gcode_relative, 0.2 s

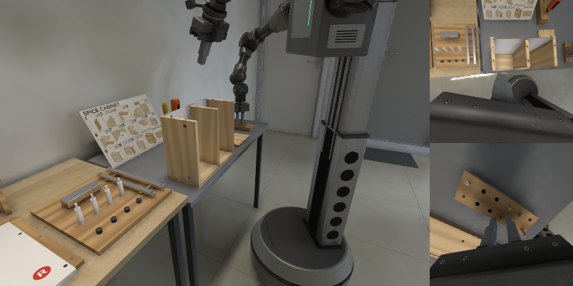R 312 -435 797, 0 1 -100, -96 -27 0, 20. L 516 217 1229, 30 -30 -90, -71 -70 0, 0. Base. Camera 484 992 1279, 0 -92 -40, -100 1 -3

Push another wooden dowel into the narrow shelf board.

T1 G91 G1 X0.1 Y0.4 Z-9.2
T2 G91 G1 X0.0 Y0.0 Z0.0 A0.0 B0.0 C0.0 S0.2
